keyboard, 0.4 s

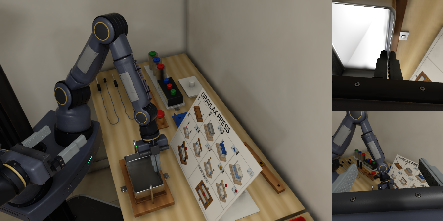R -264 496 477, 49 7 87, 86 -19 -47, 110. L -78 922 706, 12 93 -36, 95 0 33, 3. Base. Camera 993, -3 67 74, 100 5 0

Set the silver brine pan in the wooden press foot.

L> a1 f2 x3
